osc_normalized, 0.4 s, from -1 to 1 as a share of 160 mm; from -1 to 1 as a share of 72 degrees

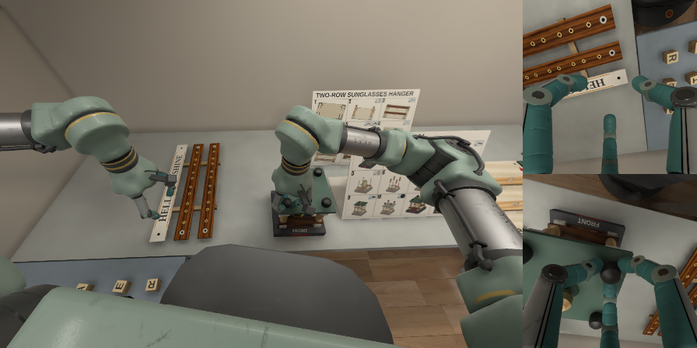R 381 -20 975, 0 0 -100, 13 99 0, 21, tips 0 -17 146, 16 10 146, -16 9 146. L 319 322 999, 0 0 -100, -89 -45 0, 62, tips 0 39 147, 34 -19 147, -34 -19 146. Base. Head 8 50. Camera 101 13 1430, 63 9 -77, 14 -99 0

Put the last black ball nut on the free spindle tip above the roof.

[-0.004, -0.002, 0.024, -0.001, 0.002, 0.467, 0.60, 0.000, -0.066, 0.016, 0.078, 0.044, 0.028, -0.081, 0.043, 0.028, 0.002, -0.001, -0.001, 0.000, 0.000, 0.000, 0.13, 0.000, 0.000, 0.000, 0.000, 0.000, 0.000, 0.000, 0.000, 0.000, 0.000, 0.000, 0.000, 0.000, 0.000]
